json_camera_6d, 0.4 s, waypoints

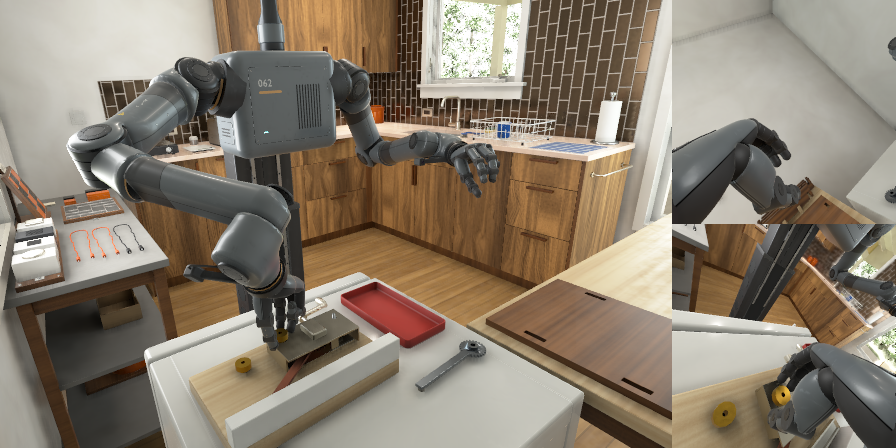R -97 184 692, 5 95 32, 26 -32 91, 36, tips 17 21 123, 26 74 125, 6 72 125, -13 42 61. L 320 -88 895, 18 85 -49, -10 51 85, 36, tips 17 -21 124, 26 -73 125, 6 -73 124, -13 -40 67. Camera 482, -4 -94 -33
{"right": {"position": [-0.097, 0.184, 0.692], "rotation": [-0.966, -0.038, 0.258, 0.256, -0.319, 0.913], "gripper": 0.036, "thumb": [0.017, 0.021, 0.123], "index": [0.026, 0.074, 0.125], "middle": [0.006, 0.072, 0.125], "ring": [-0.013, 0.042, 0.061]}, "left": {"position": [0.320, -0.088, 0.895], "rotation": [-0.978, 0.102, -0.180, -0.103, 0.511, 0.853], "gripper": 0.036, "thumb": [0.017, -0.021, 0.124], "index": [0.026, -0.073, 0.125], "middle": [0.006, -0.073, 0.124], "ring": [-0.013, -0.040, 0.067]}}

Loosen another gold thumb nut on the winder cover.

{"right": {"position": [-0.097, 0.182, 0.692], "rotation": [-0.414, -0.273, 0.868, 0.909, -0.180, 0.377], "gripper": 0.036, "thumb": [0.017, 0.021, 0.123], "index": [0.026, 0.073, 0.125], "middle": [0.006, 0.073, 0.125], "ring": [-0.013, 0.041, 0.066]}, "left": {"position": [0.320, -0.088, 0.895], "rotation": [-0.978, 0.103, -0.180, -0.103, 0.511, 0.853], "gripper": 0.036, "thumb": [0.017, -0.021, 0.124], "index": [0.026, -0.073, 0.125], "middle": [0.006, -0.074, 0.124], "ring": [-0.013, -0.040, 0.067]}}
